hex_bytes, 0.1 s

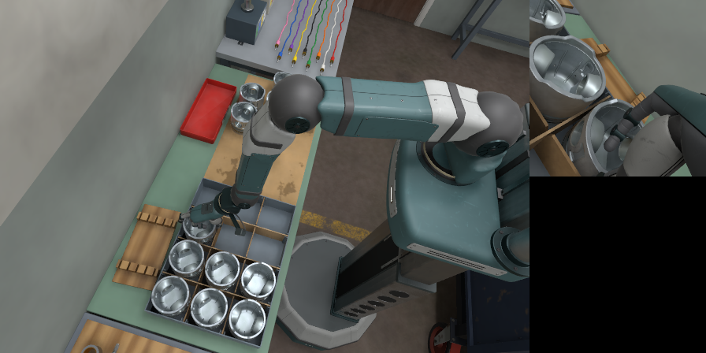R -64 989 386, 2 100 4, -100 3 -2, 59, tips 16 9 125, 20 48 120, 4 117 123. Base. Camera 1069, 11 86 50, 99 -12 0

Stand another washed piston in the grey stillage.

7FB7FF8068008008008B7800800800800800800800800800800800800
